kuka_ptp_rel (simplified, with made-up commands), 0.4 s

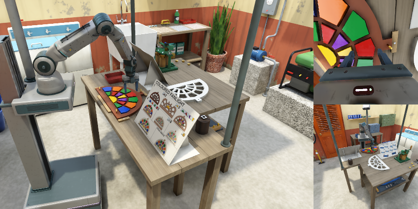R joints 2 54 26 102 -42 33 -48, 547 157 59, 1 -1 -100, 99 17 1, 72. Torso joints 615. Base. Camera 350 -1327 870, 22 82 -53, 97 -24 3

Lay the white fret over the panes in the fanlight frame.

PTP_REL {A1 -3.00, A2 -4.12, A3 -4.10, A4 0.86, A5 8.71, A6 -0.45, A7 18.55}
GRIP(106.1)
